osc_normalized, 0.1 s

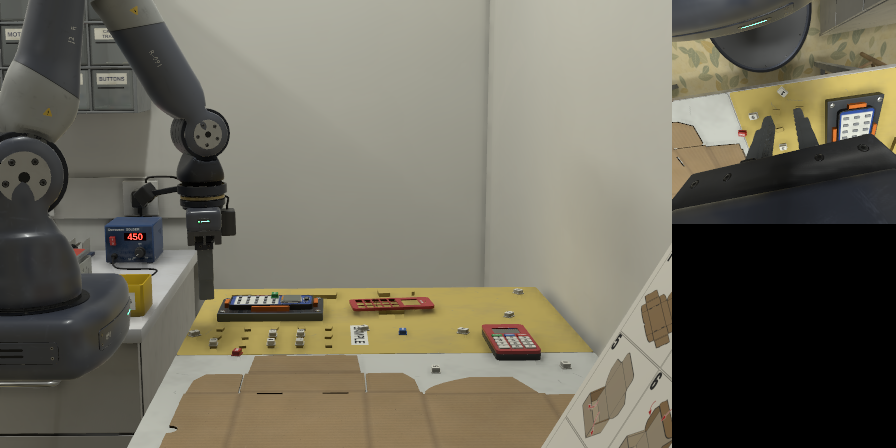R 286 103 71, 1 0 -100, -14 99 0, 28. Base. Camera 467 -1240 393, 1 99 -17, 100 -1 -1

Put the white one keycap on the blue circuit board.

[-0.036, 0.007, -0.017, 0.006, 0.000, -0.215, 0.48, 0.000, 0.000, 0.000]
